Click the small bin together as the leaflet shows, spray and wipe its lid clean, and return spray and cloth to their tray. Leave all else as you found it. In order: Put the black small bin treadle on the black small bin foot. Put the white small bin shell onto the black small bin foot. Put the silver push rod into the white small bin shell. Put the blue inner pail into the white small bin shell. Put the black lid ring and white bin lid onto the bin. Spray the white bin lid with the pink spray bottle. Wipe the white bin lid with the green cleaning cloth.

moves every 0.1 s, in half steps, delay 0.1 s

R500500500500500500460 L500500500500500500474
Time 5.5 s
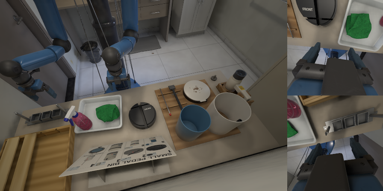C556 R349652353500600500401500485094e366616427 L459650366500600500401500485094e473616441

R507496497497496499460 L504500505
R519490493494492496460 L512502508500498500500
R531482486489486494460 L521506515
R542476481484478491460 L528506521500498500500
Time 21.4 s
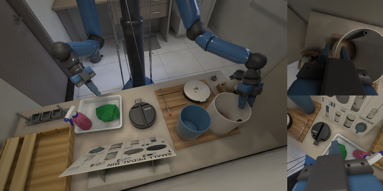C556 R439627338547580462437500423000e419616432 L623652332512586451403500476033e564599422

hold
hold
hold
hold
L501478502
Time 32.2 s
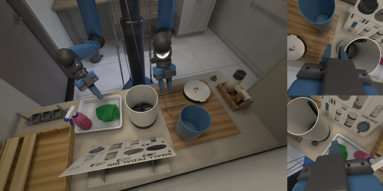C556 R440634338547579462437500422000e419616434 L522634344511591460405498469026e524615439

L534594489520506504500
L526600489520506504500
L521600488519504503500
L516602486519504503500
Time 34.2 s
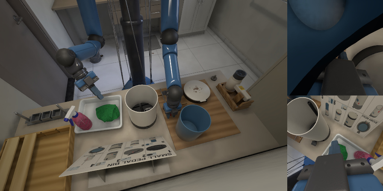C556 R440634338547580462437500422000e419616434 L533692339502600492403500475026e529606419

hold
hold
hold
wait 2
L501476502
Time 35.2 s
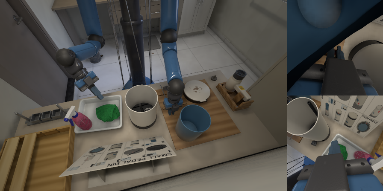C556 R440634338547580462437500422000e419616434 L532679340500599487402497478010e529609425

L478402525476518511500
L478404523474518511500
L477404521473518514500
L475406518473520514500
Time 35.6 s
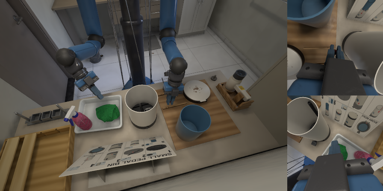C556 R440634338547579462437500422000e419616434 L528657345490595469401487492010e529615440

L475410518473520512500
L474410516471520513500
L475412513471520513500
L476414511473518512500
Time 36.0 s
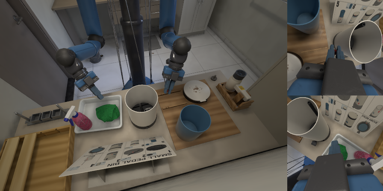C556 R440634338547579462437500422000e419616434 L522637349475584452403477511010e529617450

L475416509473518514500
L475420509473520514500
L474420505473520512500
L475422503473518512500
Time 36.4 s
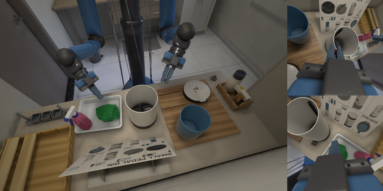C556 R440634338547579462437500422000e419616434 L517618351459570441409472530010e530618453

L476424500471518513500
L475426498471520513500
L474428496473520512500
L474430492473518512500
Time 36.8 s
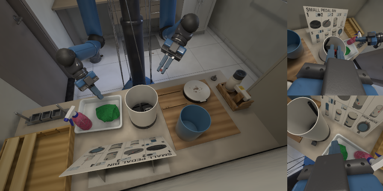C556 R440634338547579462437500422000e419616434 L511601351444552435417473549010e530618453

L475434487473518512500
L475438483473518512500
L475442478473518512500
L474446472473520514500
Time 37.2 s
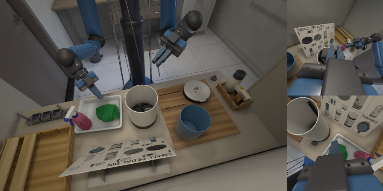C556 R440634338547579462437500422000e419616434 L505587348431532435428478565010e532617449

L474450466473520514500
L472458458471518513500
L471466450471518513500
L471474441473518512500
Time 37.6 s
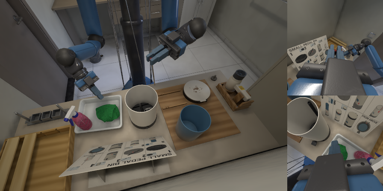C556 R440634338547580462437500422000e419616434 L499577339420511441441487579010e533615440

L474484433474516511500
L478502436478514510500
L483520446484510507500
L491530469491506504500
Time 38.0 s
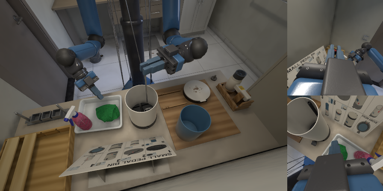C556 R440634338547580462437500422000e419616434 L494575325413493452452498588010e534610427

L496530491
L498518501
hold
L501500502
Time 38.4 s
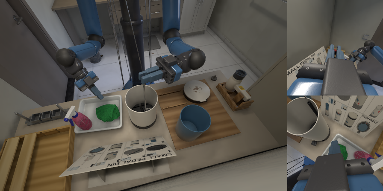C556 R440634338547580462437500422000e419616434 L493580322412491453453500588010e534609425

hold
L500502500
L500506500
L500512500500498500500
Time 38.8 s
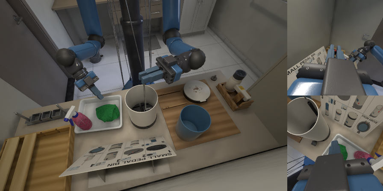C556 R440634338547580462437500422000e419616434 L493581322412491453453500588010e534609425

L500516500
L499516498
L499514498
L500518500
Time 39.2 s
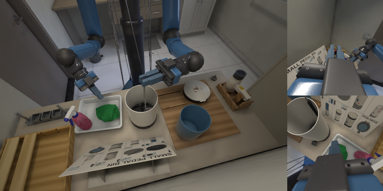C556 R440634338547579462437500422000e419616434 L493584322412491452452500588010e533610426

L498530501502498499500
L499554498
L498586496
L499610494
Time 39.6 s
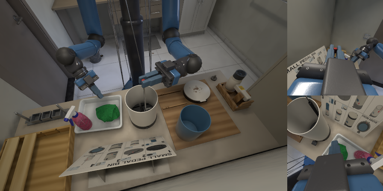C556 R440633339547579461437500422000e419616434 L493587323413488452452502587012e533610427

L501618493
L500622496
R501502493 L501624497
L501612497
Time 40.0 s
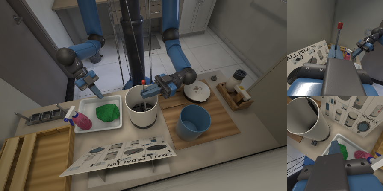C556 R440634338547579462437500422000e419616434 L492609322413490452452500588005e533611429

L500574496
L498558501
L500542504
L501528502
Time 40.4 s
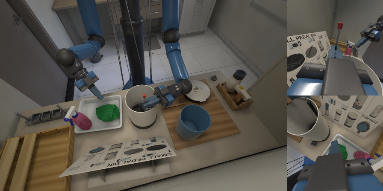C556 R440633338547579462437500422000e419616434 L493625321413492452452499587005e533610427

L499516498
L501508497502500499524
L500504500500500500500
hold
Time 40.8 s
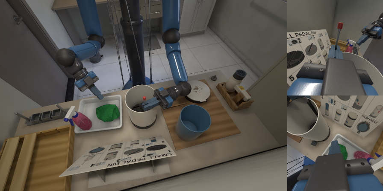C556 R440634338547580462437500422000e419616434 L493629321413492452451499587006e533610426

hold
L500498500
hold
hold
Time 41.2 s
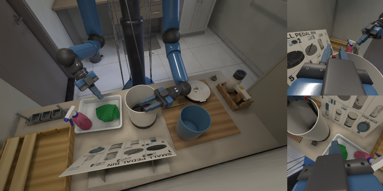C556 R440633338547579462437500422000e419616434 L492628321413491452451500587029e533610426

hold
L503476501
L507454501502500499500
L521458497505494496500
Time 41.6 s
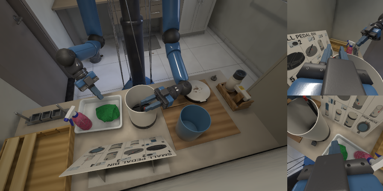C556 R440634338547580462437500422000e419616434 L493625321413492452451499587029e533610426

L538472492509490491505
L562494487515484489500
L580514482519480485500
L586526481521478484500
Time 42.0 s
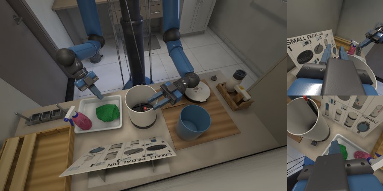C556 R440634338547579462437500422000e419616434 L504621319418503443443495582029e535612430

L588526482521476484500
L588526482522476481500
L590526481522478481500
L589524484520478482500
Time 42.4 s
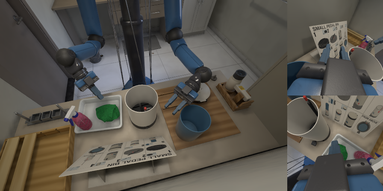C556 R440634338547579462437500422000e419616434 L523627315431524432429491570034e538612431

L589524484522476481500
L591524483523476483500
L592524485521476484500
L590526486522476481500
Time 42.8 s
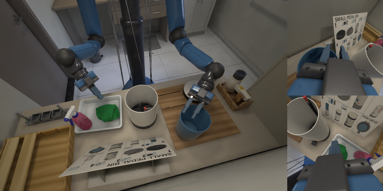C556 R440634338547579462437500422000e419616434 L544633311448544427416491554034e543610428

L588526487522476481500
L584520486519478483500
L575518491518482486500
L556514492515486489500
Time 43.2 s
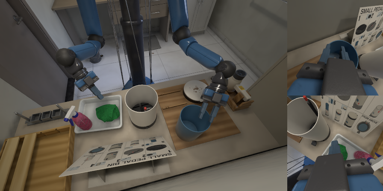C556 R440634338547579462437500422000e419616434 L563638308467561428408495538034e547607423

L537510494509490491500
L517504499
L504500500
hold
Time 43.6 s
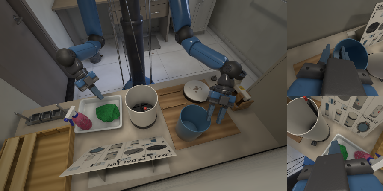C556 R440634338547580462437500422000e419616434 L570640307475567430405498532034e550604420

hold
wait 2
L500516500502498499500
L497532499
L497534499
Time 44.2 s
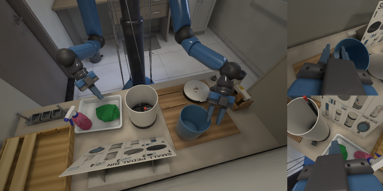C556 R440634338547580462437500422000e419616434 L570642307475567430405498531034e550604420

L500528500500500500495
L500516500
L500506500
hold
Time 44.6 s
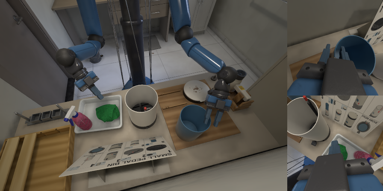C556 R440634338547580462437500422000e419616434 L570648307475567430405498531034e550604420

L500500500500500500495
hold
L501500502500500500495
hold
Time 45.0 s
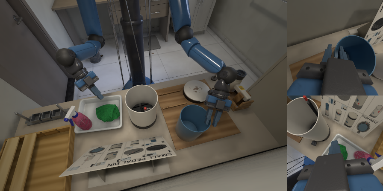C556 R440634338547579462437500422000e419616434 L570648307475567430405498531019e550604420

L498498501500500500495
L498498501
L500500500500500500496
hold
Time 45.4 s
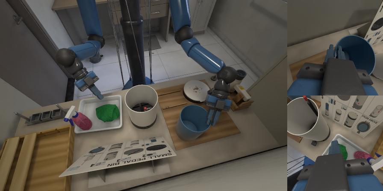C556 R440634338547580462437500422000e419616434 L570648307475567430405498531010e549604420

L500498500500500500497
hold
L500500500500500500497
L500486500
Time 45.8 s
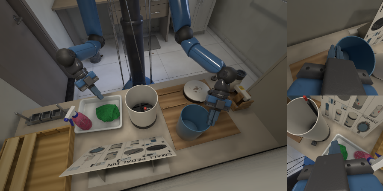C556 R440634338547580462437500422000e419616434 L570648307475567430405498531007e550604420

L499464503
L496436502
L491414504
L482402508
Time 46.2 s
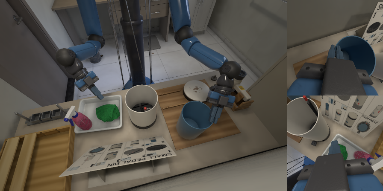C556 R440634338547580462437500422000e419616434 L570638307476567430405498531007e549604420

L473400512
L466402513
L466402513
L465402514
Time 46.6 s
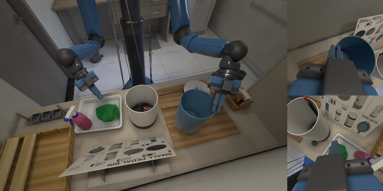C556 R440634338547580462437500422000e419616434 L563616310476568430405498531007e548604420

L463402515
L461404515
L456406515
L451410518
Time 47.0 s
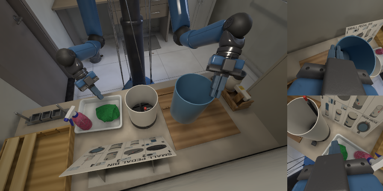C556 R440634338547580462437500422000e419616434 L555594314476568430405498531007e547602416

L444418521
L439442525
L435472525
L424494530
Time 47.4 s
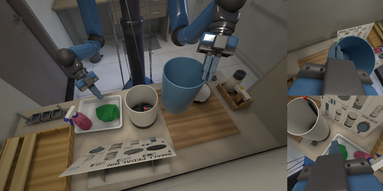C556 R440634338547580462437500422000e419616434 L542580319476567430405498531007e543599411

L413508535
L405516536498502501500
L405518536
L411518536
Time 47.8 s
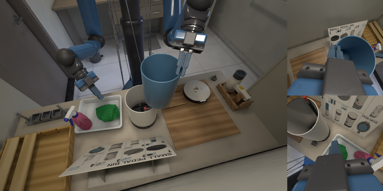C556 R440634338547580462437500422000e419616434 L523582326475567430405498532007e534604416

L418518532
L435514527
L455510518
L476506511
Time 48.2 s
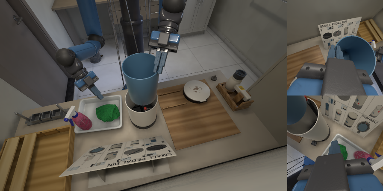C556 R440634338547579462437500422000e419616434 L506586333475567430405498532007e525609423

L491502504
hold
hold
L501502502
L499518503
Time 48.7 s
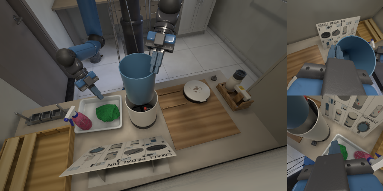C556 R440634338547580462437500422000e419616434 L504586333475567430405498532007e524609424

L497540503
L497560503
L497572503
L499580503
